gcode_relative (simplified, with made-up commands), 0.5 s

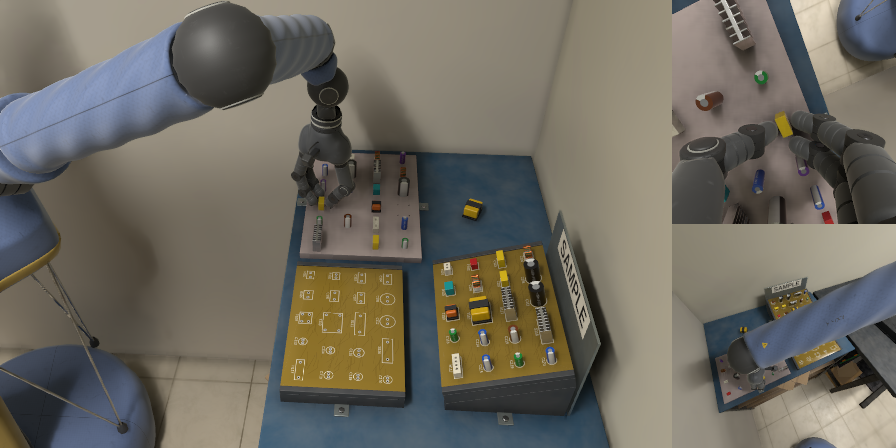R 587 -513 26, -3 3 -100, -22 97 4, 12, tips 0 -18 177, 15 17 178, -15 17 178. Base. Camera -195 -1270 928, 55 50 -67, 68 -73 0

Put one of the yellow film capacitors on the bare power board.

G91 G1 X0.0 Y0.0 Z0.0 A0.0 B0.0 C0.0 S2.3
M100 (thumb) 0.0 2.7 -0.1
M100 (index) 0.0 -2.3 -0.5
M100 (middle) 0.0 -6.5 0.0
